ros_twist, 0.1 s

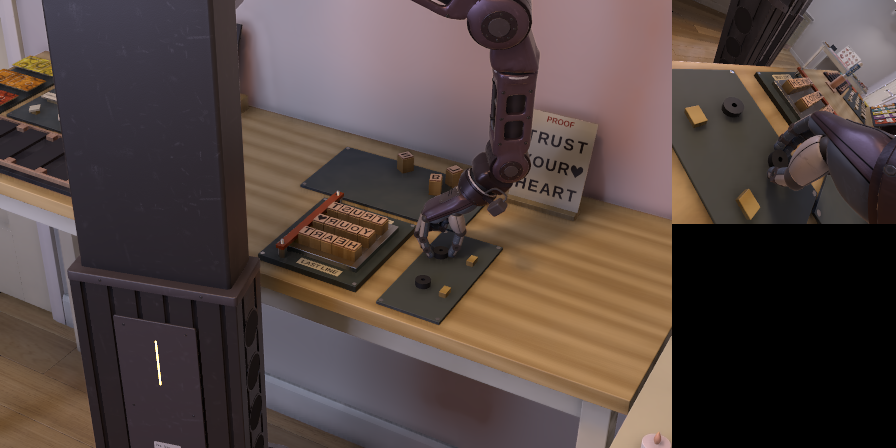R 163 -366 840, 0 0 -100, -8 100 0, 21, tips 12 21 104, 20 53 106, 5 54 105, -8 34 56, -18 33 50. Base. Camera -1359 -616 1858, 81 23 -53, 27 -96 -1

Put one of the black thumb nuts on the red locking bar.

twist: {linear: {x: 0.003, y: 0.000, z: 0.008}, angular: {x: 0.00, y: 0.00, z: 0.00}}
gripper: {position: 0.004}
thumb: {thumb_x: 0.001, thumb_y: 0.010, thumb_z: -0.002}
index: {index_x: 0.000, index_y: 0.000, index_z: 0.000}
middle: {middle_x: 0.000, middle_y: 0.000, middle_z: 0.000}
ring: {ring_x: 0.000, ring_y: 0.000, ring_z: -0.010}
little: {little_x: 0.000, little_y: 0.000, little_z: 0.000}
cmd_vel: {linear: {x: 0.000, y: 0.000}, angular: {z: 0.00}}
